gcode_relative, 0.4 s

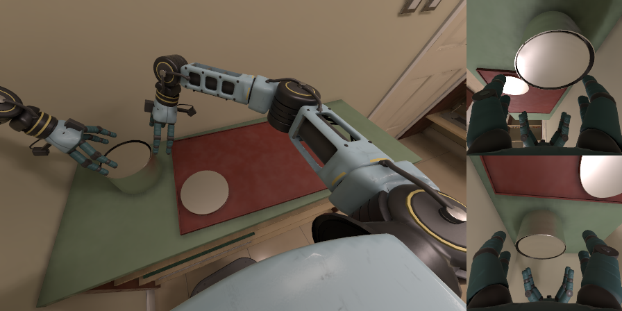R 579 12 181, 5 44 -90, -100 8 -2, 112, tips 18 -66 131, 19 65 131, -19 66 131, -19 -65 131. L 582 168 180, 0 -46 -89, 100 -4 2, 112, tips 19 66 131, 19 -66 131, -19 -65 131, -19 65 131. Base. Camera 123 -32 565, 56 -28 -78, -45 -89 0

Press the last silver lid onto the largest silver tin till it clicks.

T1 G91 G1 X-49.3 Y-75.9 Z-8.9 A0.5 B0.2 C-2.7 S111.7
T2 G91 G1 X-39.9 Y-83.1 Z-8.2 A0.1 B0.1 C-3.3 S111.7
